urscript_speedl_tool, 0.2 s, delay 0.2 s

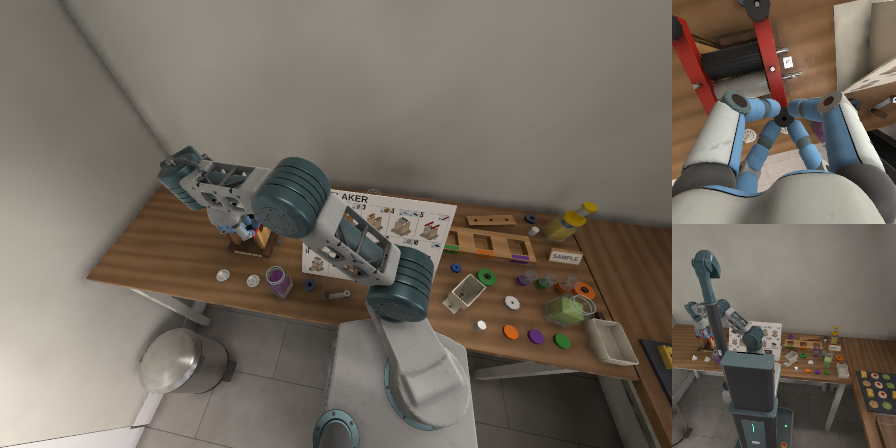R -261 596 405, 16 98 11, 40 3 -91, 20, tips 0 -20 156, 20 0 156, 0 19 156, -19 0 156. Base. Head 10 55. Camera 767, 0 82 57, 100 0 0

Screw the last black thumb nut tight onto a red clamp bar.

speedl(in_tool([-0.002, 0.000, 0.006, 0.00, 0.00, 0.00]), a=5)
rq_move(248)
set_thumb([0.000, 0.000, 0.000])
set_index([0.000, 0.000, 0.000])
set_middle([0.000, 0.000, 0.000])
set_ring([0.000, 0.000, 0.000])
set_base([0.000, 0.000, 0.00])
set_head([0.00, 0.00])
